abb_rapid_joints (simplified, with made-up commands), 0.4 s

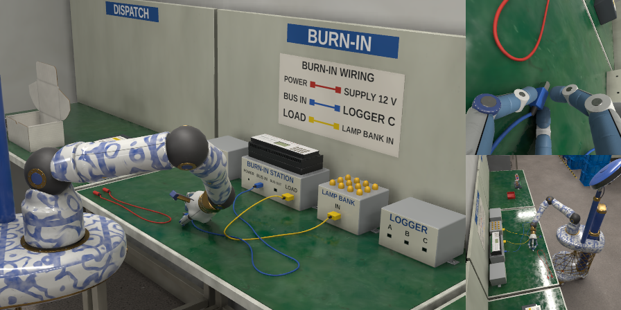R joints 33 73 52 107 12 29 -56, 446 271 819, -16 83 -53, 80 43 43, 19, tips 0 -17 147, 15 8 146, -15 9 146. Torso joints 520. Base. Camera 77 -1483 1572, 26 92 -30, 96 -27 0
MoveAbsJ [32.5,73.0,52.5,107.3,12.5,29.3,-56.0], v10, fine, tool0;
g_MoveTo 18.7;
Set_thumb [0.0,-17.0,146.6];
Set_index [15.4,8.5,146.2];
Set_middle [-15.1,8.7,146.4];
Set_torso [519.8];
Set_base [0.0,0.0,0.0];

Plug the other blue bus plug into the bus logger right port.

MoveAbsJ [32.3,73.4,52.3,107.2,12.4,29.0,-56.1], v10, fine, tool0;
g_MoveTo 13.0;
Set_thumb [0.0,-11.6,147.0];
Set_index [11.4,6.5,147.2];
Set_middle [-11.5,6.4,147.2];
